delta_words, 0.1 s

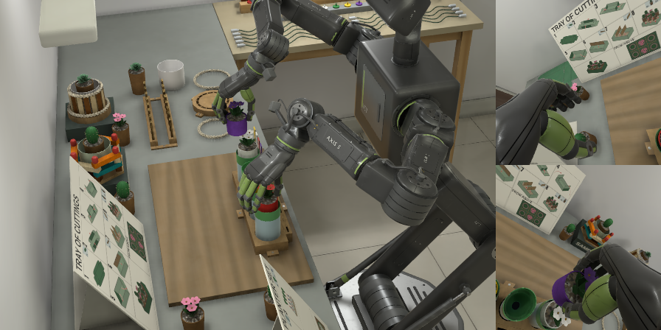R -71 1029 1623, 0 100 0, -100 0 -7, 49, tips 15 12 124, 21 76 125, 4 77 126, -12 71 122, -28 73 109. L -7 1037 1294, -1 100 0, 87 1 49, 66, tips 15 -6 125, 21 -87 126, 4 -88 126, -12 -88 122, -27 -89 109. Base. Camera 1301, -2 59 81, 100 4 0

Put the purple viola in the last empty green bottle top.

R right 29 down 8 near 32 tipaway 0 close 15t501509499i500495500m500496499r500501500l500500500 L right 0 close 1t500501500i500500500m500500500r500500500l500500500
